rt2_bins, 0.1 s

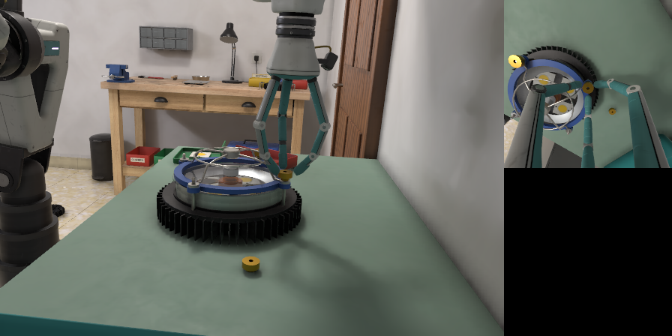R 634 -257 110, 0 0 -100, 17 -99 0, 29, tips 0 -21 200, 18 10 200, -18 11 200. Base. Camera 612 -910 294, -5 96 -28, 100 7 4

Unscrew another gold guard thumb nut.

0 128 128 126 128 128 106 224 128 130 128 126 127 128 130 127 128 128 128 128
